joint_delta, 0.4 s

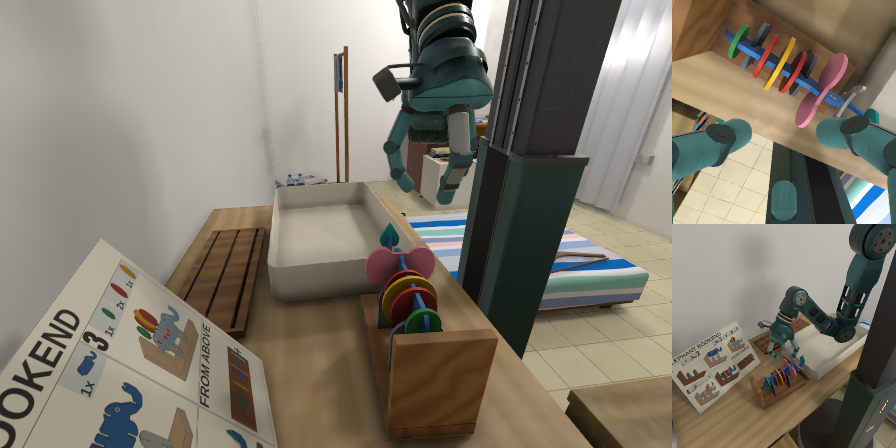R joints -74 1 140 16 -103 165, 133 293 281, -1 0 -100, 14 -99 0, 51, tips 0 -34 152, 29 17 153, -29 17 153. Torso joints 819. Base. Camera 230 681 404, 8 -90 -42, -100 -7 -2

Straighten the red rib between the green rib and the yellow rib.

done
